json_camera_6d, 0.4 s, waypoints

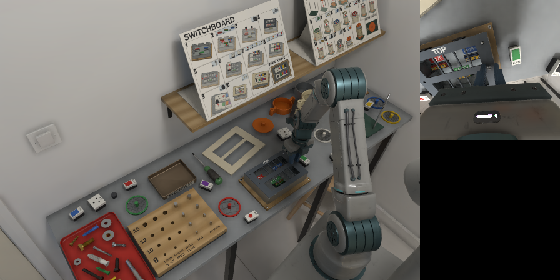R 339 79 1432, -1 67 74, 90 -32 30, 17. Base. Camera 1182, 0 -68 -74
{"arm": {"position": [0.339, 0.079, 1.432], "rotation": [-0.437, -0.668, 0.602, 0.899, -0.316, 0.302], "gripper": 0.017}, "base": [0.000, 0.000, 0.000]}

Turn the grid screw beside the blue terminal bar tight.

{"arm": {"position": [0.338, 0.079, 1.435], "rotation": [-0.437, -0.668, 0.602, 0.899, -0.316, 0.302], "gripper": 0.000}, "base": [0.000, 0.000, 0.000]}
